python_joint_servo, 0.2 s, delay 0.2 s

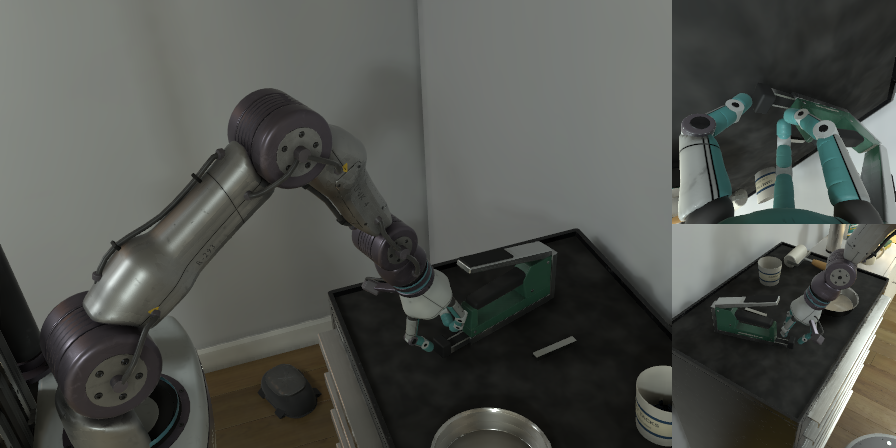R joints -19 51 106 -2 1, 503 151 49, 41 14 -90, 86 27 43, 24, tips 0 -42 123, 6 4 124, -6 4 123. Torso joints 795. Camera 214 -641 837, 15 81 -57, 96 -25 -11
arm.servo_j([-0.326, 0.884, 1.844, -0.029, 0.018])
arm.gripper.move(0.024)
arm.move_thumb(0.000, -0.042, 0.123)
arm.move_index(0.006, 0.004, 0.124)
arm.move_middle(-0.006, 0.004, 0.123)
torso.move(0.795)

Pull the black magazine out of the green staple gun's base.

arm.servo_j([-0.325, 0.916, 1.786, 0.040, 0.025])
arm.gripper.move(0.023)
arm.move_thumb(0.000, -0.041, 0.123)
arm.move_index(0.005, 0.004, 0.123)
arm.move_middle(-0.006, 0.003, 0.124)
